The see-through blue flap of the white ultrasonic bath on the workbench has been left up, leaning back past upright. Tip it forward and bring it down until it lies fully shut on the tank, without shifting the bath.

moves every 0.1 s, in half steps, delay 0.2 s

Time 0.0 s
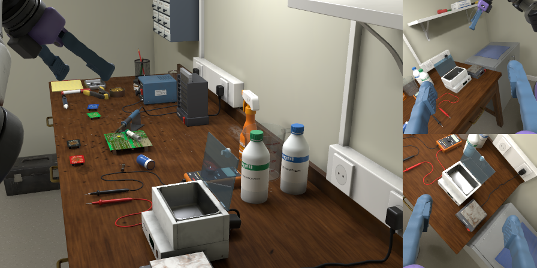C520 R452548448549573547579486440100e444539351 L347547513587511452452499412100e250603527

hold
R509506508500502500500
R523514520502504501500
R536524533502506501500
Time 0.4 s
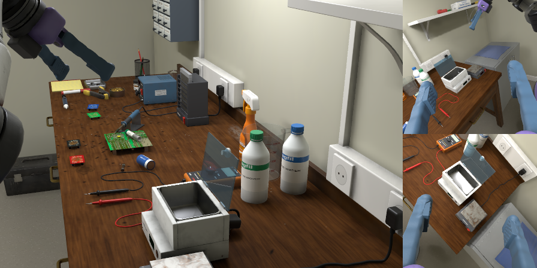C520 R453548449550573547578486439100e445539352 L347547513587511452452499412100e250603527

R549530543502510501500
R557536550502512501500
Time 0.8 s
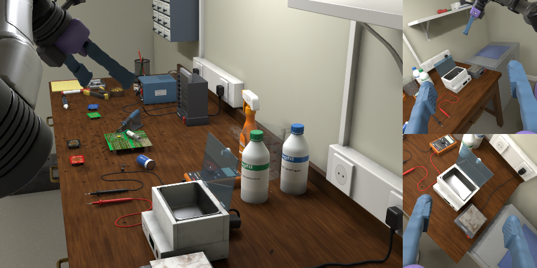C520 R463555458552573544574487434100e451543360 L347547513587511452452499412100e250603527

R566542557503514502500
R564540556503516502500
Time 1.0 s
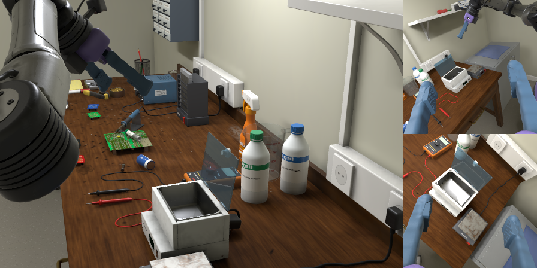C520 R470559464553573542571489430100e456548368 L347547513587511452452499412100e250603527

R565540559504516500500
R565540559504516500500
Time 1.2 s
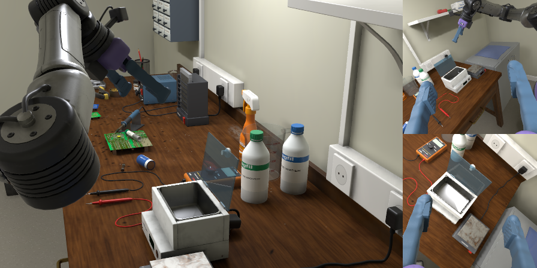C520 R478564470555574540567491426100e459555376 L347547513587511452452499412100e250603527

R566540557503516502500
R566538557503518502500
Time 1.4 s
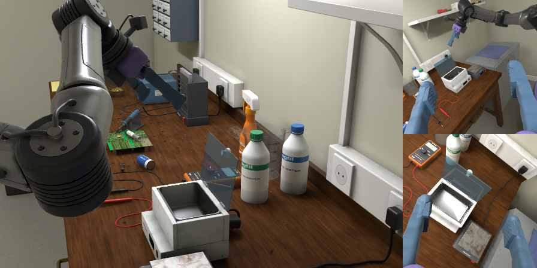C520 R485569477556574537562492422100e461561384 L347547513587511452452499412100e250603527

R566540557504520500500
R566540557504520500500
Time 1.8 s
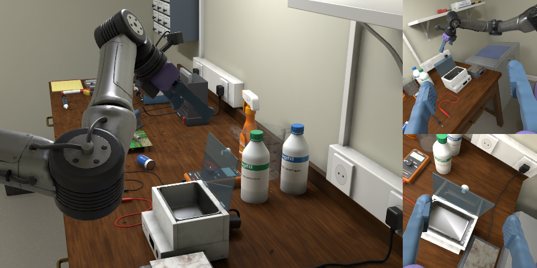C520 R499578489560574531550495414100e462570400 L347547513587511452452499412100e250603527

R553532548506520501500
R545524538504516500500
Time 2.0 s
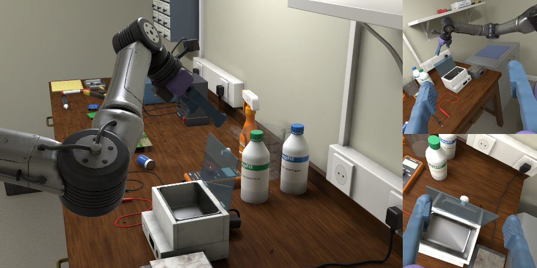C520 R506582495561574527544497410100e462573408 L347547513587511452452499412100e250603527

R534518529503514502500
R520510517
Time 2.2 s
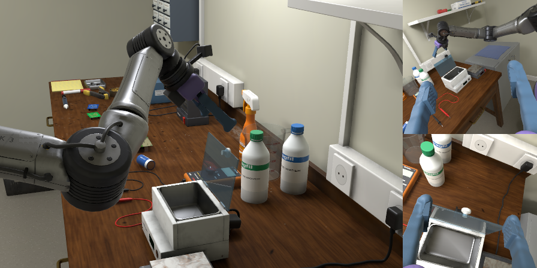C520 R511585500562574524538499407100e461574414 L347547513587511452452499412100e250603527

R508502507
R502496501501500498500
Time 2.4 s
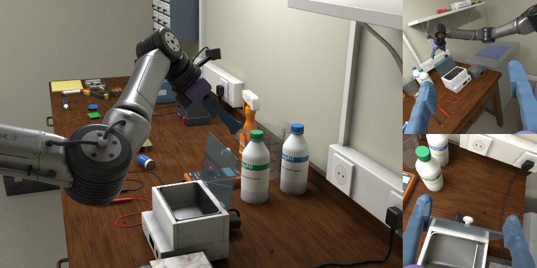C520 R513587502562575523534500406100e460575416 L347547513587511452452499412100e250603527

R500498500
R500500500500500500460
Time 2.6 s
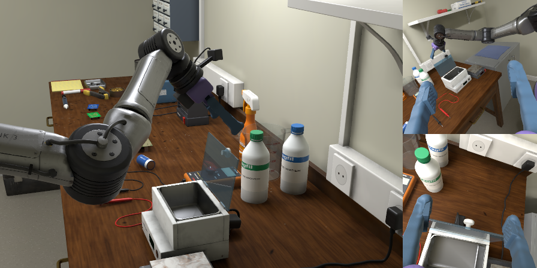C520 R514587502563575523534500406100e460575417 L347547513587511452452499412100e250603527

R505512499500502500460
R513532494500502500460
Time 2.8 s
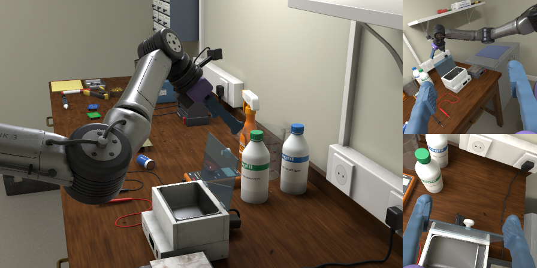C520 R514587502563575523534500406100e460575417 L347547513587511452452499412100e250603527

R520552493500500500460
R526562495499500502476
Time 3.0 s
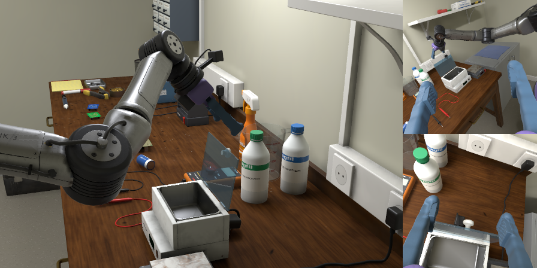C520 R515589502563574522533500406071e460575417 L347547513587511452452499412100e250603527

R518556497
R502542497
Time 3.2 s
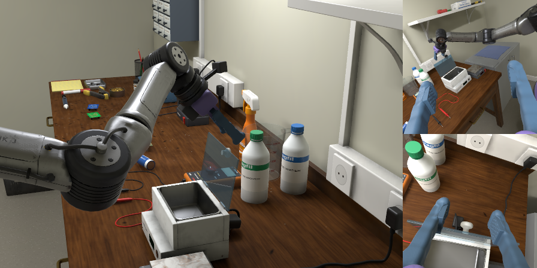C520 R518597501562575522533500406036e460577416 L347547513587511452452499412100e250603527

R488522493501502503500
R476508490499502506500
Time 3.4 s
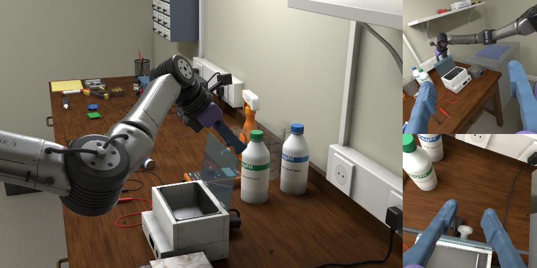C520 R519602501562575522533499406035e459579415 L347547513587511452452499412100e250603527

R468502488497500510500
R468504488497500510500
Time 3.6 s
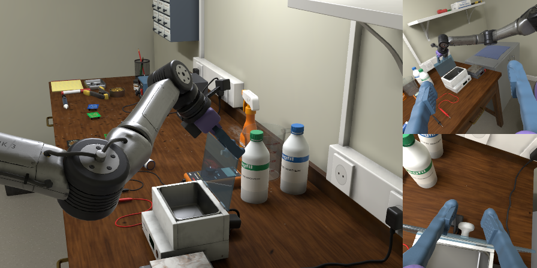C520 R516602500561577521533500405035e459579414 L347547513587511452452499412100e250603527

R469504489497500510500
R471504490497500510500
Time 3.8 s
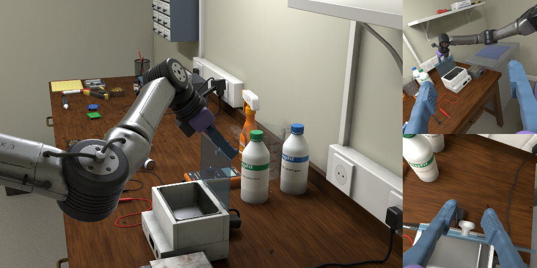C520 R512603498558579520533500405035e459579412 L347547513587511452452499412100e250603527

R476504493498500508500
R481504493499500506500
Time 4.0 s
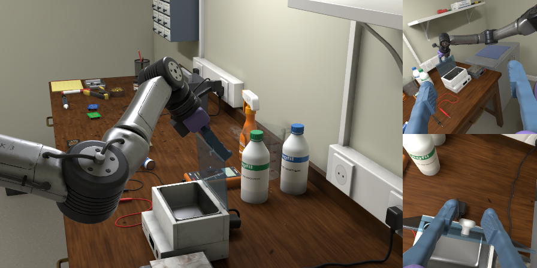C520 R509603497555581519533500405035e459579412 L347547513587511452452499412100e250603527

R489504496
hold
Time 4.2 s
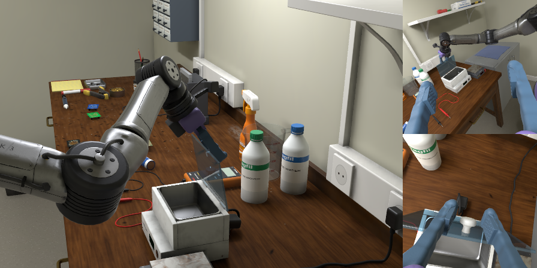C520 R507604497554582519533500406035e459579411 L347547513587511452452499412100e250603527

hold
R500500500500500500477
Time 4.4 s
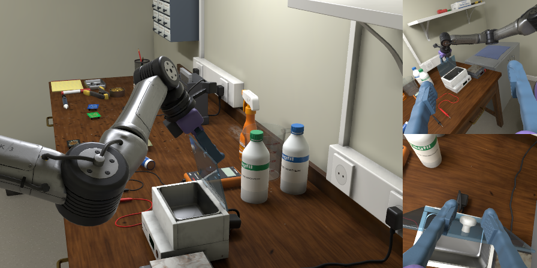C520 R506604496553583518533500405035e459580411 L347547513587511452452499412100e250603527

hold
hold
hold
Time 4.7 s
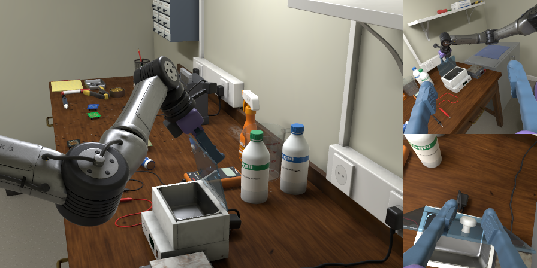C520 R506604496553583519533500406035e459580411 L347547513587511452452499412100e250603527

hold
hold
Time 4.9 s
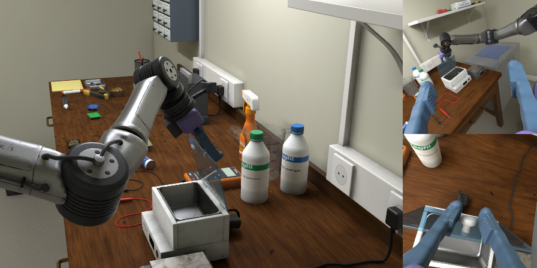C520 R506604496553583519533500406017e459580411 L347547513587511452452499412100e250603527

R501498498500500500496
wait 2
R487500495500500496500
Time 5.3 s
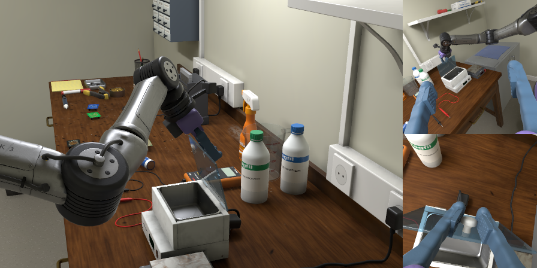C520 R506604496553583519533500406016e459580411 L347547513587511452452499412100e250603527

R472504488502500492500
R461510484504500489500
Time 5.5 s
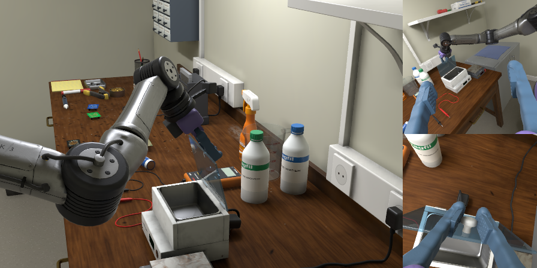C520 R506604496553583519533500406016e459580411 L347547513587511452452499412100e250603527

R453518482505500487500
R451528481505500484500
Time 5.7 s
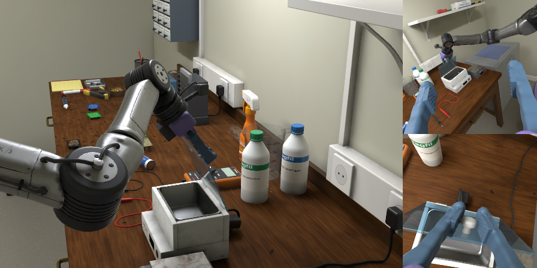C520 R501605495558579520533500406016e459581406 L347547513587511452452499412100e250603527

R453536482505500484500
R458544485505500484500
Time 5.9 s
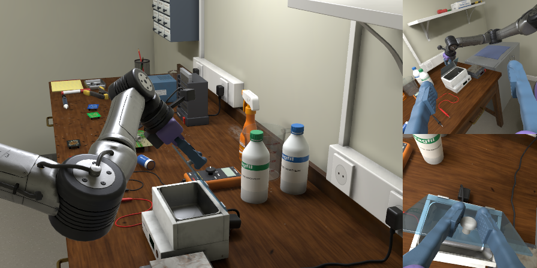C520 R496608493562575522533500406015e459582402 L347547513587511452452499412100e250603527

R466548487505500484500
R476546490504500486500e495510485
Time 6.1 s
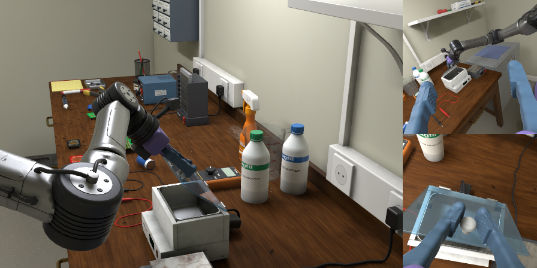C520 R492612491566572523533500406015e459583400 L347547513587511452452499412100e250603527

R483538493503500490500e497504489
R490528497501500494500e504490493
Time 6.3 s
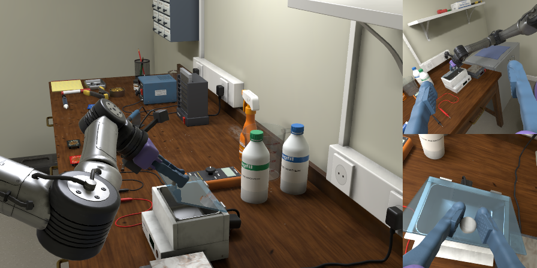C520 R488618490571566525533500406015e457585397 L347547513587511452452499412100e250603527

R495520497500500496500e511476502
R497512498502500497500e511474502
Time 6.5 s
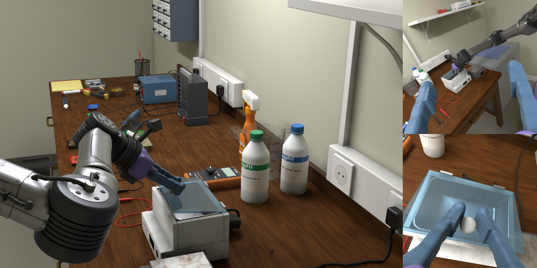C520 R487621490573564525533500406015e458584396 L347547513587511452452499412100e250603527

R498508499e508480502
R498504499e505486503
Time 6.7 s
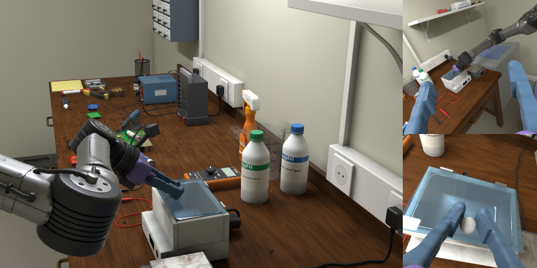C520 R487623489574562526533500406014e459582396 L347547513587511452452499412100e250603527

R499502497e502494501
R499502497e502494501
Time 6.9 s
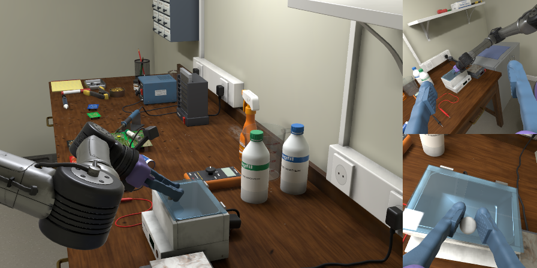C520 R486623489574562526533500406014e459580397 L347547513587511452452499412100e250603527

R499502497500500500500e502492504
R499502497e502494501
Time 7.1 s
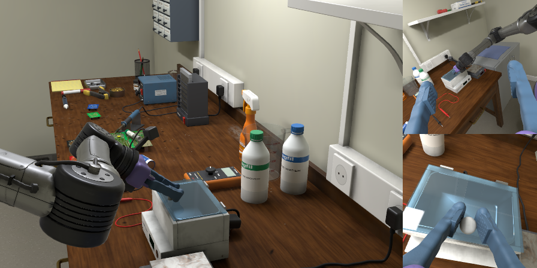C520 R486624489574562526533500406014e459579397 L347547513587511452452499412100e250603527

Re502494501
R499502497
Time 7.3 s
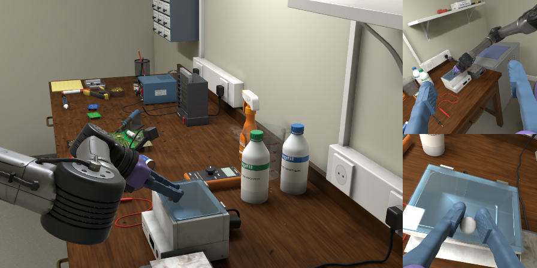C520 R486624489574561526533500406014e460579397 L347547513587511452452499412100e250603527

hold
hold
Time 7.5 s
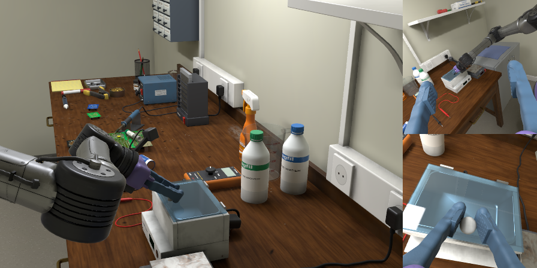C520 R486624489574561526533500406014e460578397 L347547513587511452452499412100e250603527

R500500500500500500500
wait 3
R500500500500500500521
hold
hold
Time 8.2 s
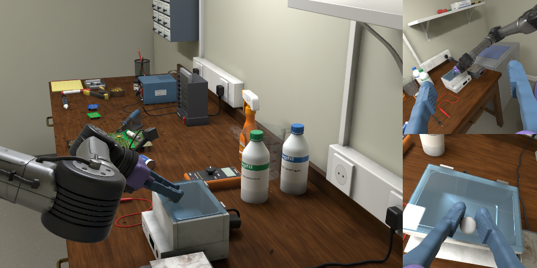C520 R486624489575561526533500406014e460578397 L347547513587511452452499412100e250603527

hold
R501500498500500500518
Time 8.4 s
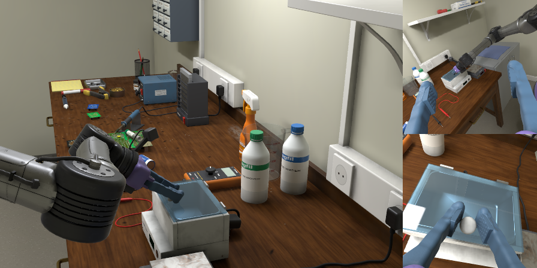C520 R486624489574561526533501406036e460578397 L347547513587511452452499412100e250603527

R497488498
R493474496497500501518
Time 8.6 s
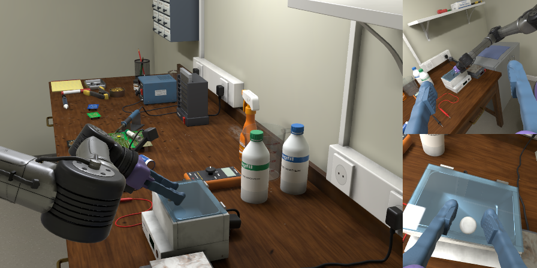C520 R486624489574561526533501406040e460578397 L347547513587511452452499412100e250603527

R488458493500492500500
R484446491501484498513
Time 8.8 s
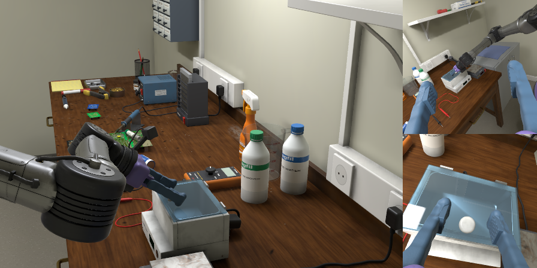C520 R486621489574562526533500406067e460578397 L347547513587511452452499412100e250603527

R479436485501476498500
R473430482501472498500
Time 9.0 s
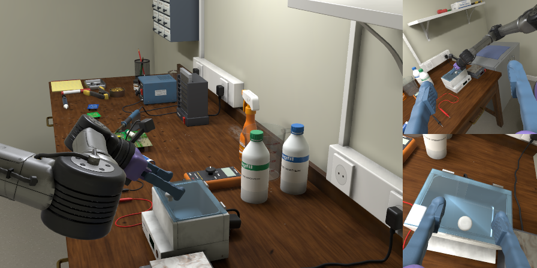C520 R484616488573561531539500408080e461574393 L347547513587511452452499412100e250603527

R471430478501472498500
R469434477502474497500
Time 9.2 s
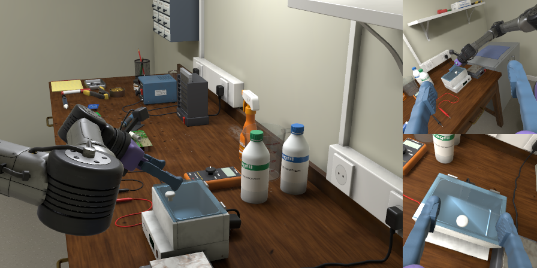C520 R481608486570560539548500412080e461568387 L347547513587511452452499412100e250603527

R473446479501478498500
R478456482501484498500
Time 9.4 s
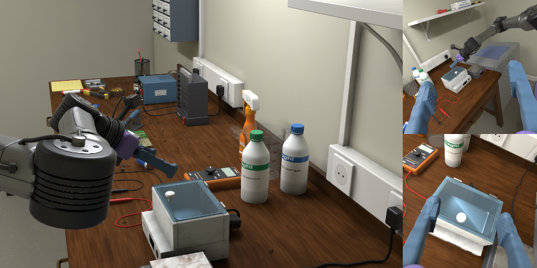C520 R477600483566559546557500418080e460562380 L347547513587511452452499412100e250603527

R487474490500492500500
hold
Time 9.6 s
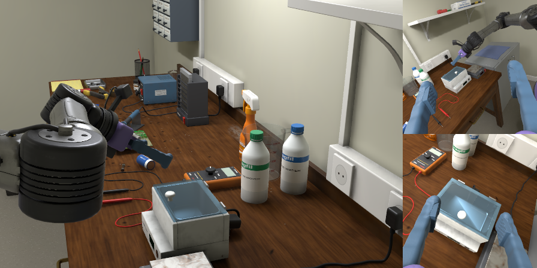C520 R475595481563559550562500422080e459558376 L347547513587511452452499412100e250603527

R500500500500500500500
hold
